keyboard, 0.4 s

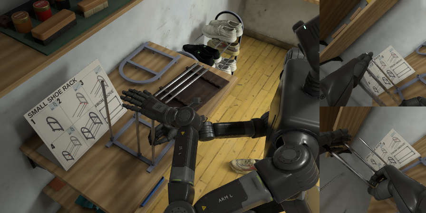R -25 996 755, -71 2 -71, -70 -12 70, 7, tips 15 36 124, 21 59 126, 4 58 125, -12 56 122, -28 55 109. L -59 869 782, -45 84 30, 68 54 -49, 30, tips 55 -104 75, 27 -144 96, 5 -154 101, -18 -145 98, -39 -120 89. Base. Camera 1170, 0 73 69, 100 0 0

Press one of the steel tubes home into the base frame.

R> a2 f1 w1 z7 thumb -1 -7 1 index 0 6 1 middle 0 5 0 ring 0 5 1 little 0 3 0 L> a2 r37 w3
